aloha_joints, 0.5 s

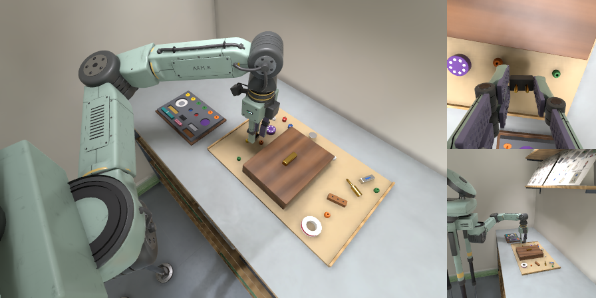R joints -74 99 76 117 -104 -98 30, 632 100 93, 0 0 -100, -97 -25 0, 27. Torso joints 594. Base. Camera 330 -181 587, 32 48 -81, 81 -59 -3
[-1.285, 1.724, 1.320, 2.043, -1.822, -1.717, 0.527, 0.22, 0.594, 0.000, 0.000, 0.000]

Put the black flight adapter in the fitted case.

[-1.454, 1.744, 1.283, 2.038, -1.862, -1.742, 0.339, 0.00, 0.593, 0.000, 0.000, 0.000]
